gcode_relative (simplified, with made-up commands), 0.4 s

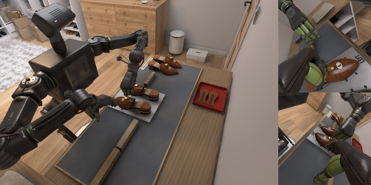R 327 -104 150, -1 1 -100, -4 100 1, 95, tips 15 -8 124, 21 102 125, 4 102 125, -13 103 122, -28 101 104. L 349 80 121, 0 0 -100, 0 100 0, 0, tips 21 -44 81, 16 -53 126, 6 -43 74, -10 -40 67, -22 -39 60. Base. Camera 757 -474 775, -37 62 -69, 88 47 -5

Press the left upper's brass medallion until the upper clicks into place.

T1 G91 G1 X0.0 Y0.0 Z0.0 A0.0 B0.0 C0.0 S94.9
T2 G91 G1 X-0.3 Y0.4 Z8.5
T2 M100 (index) 0.4 1.2 -0.3
